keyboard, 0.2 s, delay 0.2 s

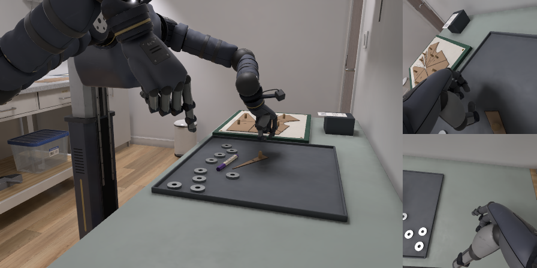R -59 108 580, -8 84 54, 74 41 -53, 72, tips 15 -12 123, 15 106 124, 6 44 75, -10 40 66, -21 39 60. L 222 309 1089, 0 100 -1, -66 0 -75, 12, tips 18 -28 107, 18 -66 108, 6 -43 74, -10 -40 66, -21 -39 59. Base. Camera 363, 0 26 97, 100 0 0

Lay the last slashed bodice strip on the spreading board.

L> a11 f8 s16 q3
